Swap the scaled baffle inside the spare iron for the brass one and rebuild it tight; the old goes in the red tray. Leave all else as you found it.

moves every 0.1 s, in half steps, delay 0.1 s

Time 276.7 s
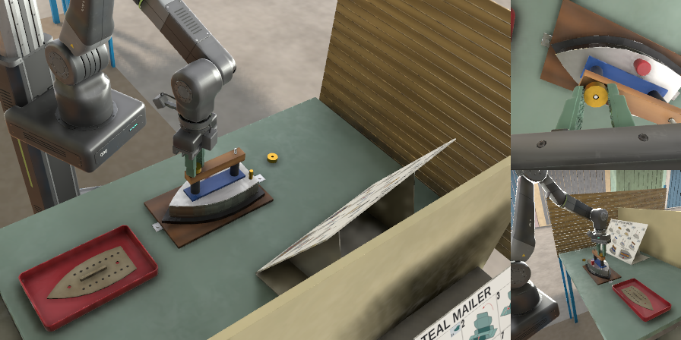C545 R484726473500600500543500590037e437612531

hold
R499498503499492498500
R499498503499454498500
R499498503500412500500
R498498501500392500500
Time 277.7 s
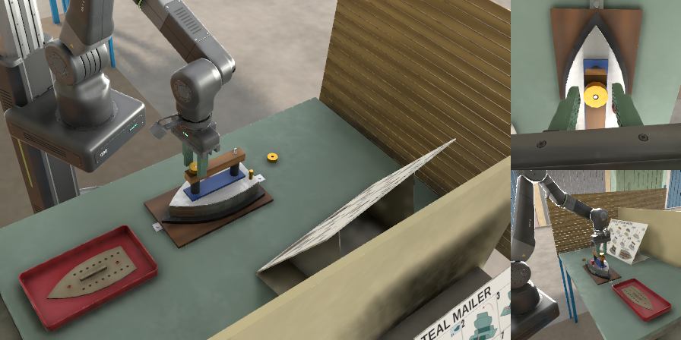C545 R484726473500600500420500559037e437612531

R498498501500390500500
R499498503500390500500
R499498503500388500500
R500500500500388500500
R500498500500390500500
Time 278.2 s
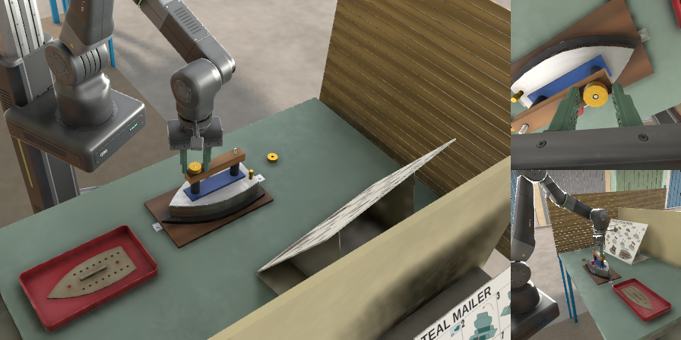C545 R484726473500600500408500461037e437612531

R498498501500390500500
R499498503500388500500
R499500503500388500500
R498500501500390500500
R498498501500390500500
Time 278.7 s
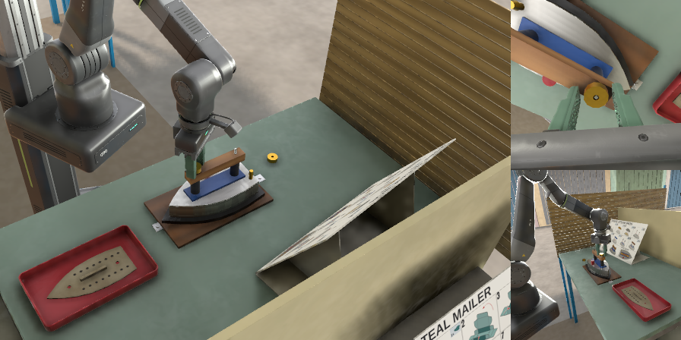C545 R484726473500600500487500401037e437612531

R498498501499388498500
R499498503499388498500
R498498501498390501500
R498498501498390501500
R499500503500388500500
